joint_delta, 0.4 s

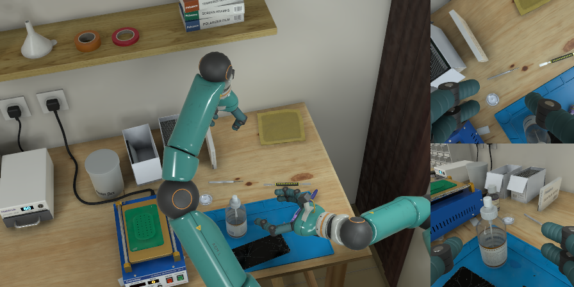R joints 128 21 -50 129 36 -84 152, 388 232 146, 43 85 -31, 89 -45 0, 78, tips 0 -48 145, 12 46 146, -12 47 146. L joints 20 142 51 60 -60 108 -89, 564 371 261, 24 1 -97, -25 -96 -7, 44, tips 0 31 146, 12 -30 147, -12 -30 147. Torso joints 118. Camera -478 150 1315, 67 16 -73, 16 -98 -7

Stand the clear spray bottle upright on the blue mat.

done
